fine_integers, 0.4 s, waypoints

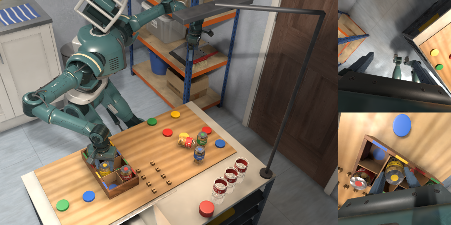R 300 -539 96, 1 0 -100, -99 -16 -1, 51. L 461 264 252, 0 0 -100, 0 -100 0, 110. Base. Camera 842 -1372 1292, -22 71 -67, 94 33 4
29953,-53950,9643,-23907,20250,-142,5099,46098,26409,25245,31408,41,5,11000,0,0,0

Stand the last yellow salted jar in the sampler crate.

29986,-53935,9319,-23905,20253,-160,4918,46097,26407,25242,31409,38,4,11000,11,-3,3
